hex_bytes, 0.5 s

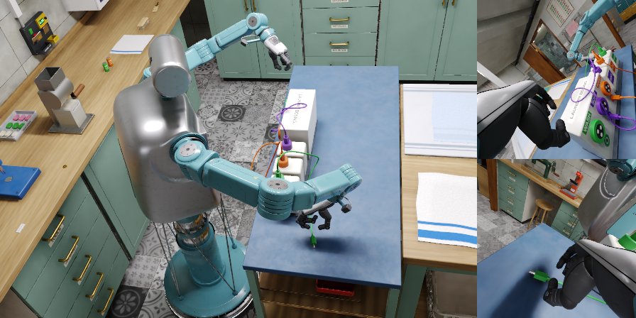R 67 1235 900, -2 97 -24, -98 3 21, 13, tips 17 27 106, 18 67 108, 6 43 74. L 27 1028 1516, 20 94 -27, -56 34 76, 14, tips 17 -27 107, 17 -68 107, 6 -44 74. Base. Camera 2158, -10 69 71, 99 15 0

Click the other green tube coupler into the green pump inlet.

7CA7FC8A57D99A27A5DD3800800800800800800800800800800800800800800800DA4800800800800800800800800800800800800
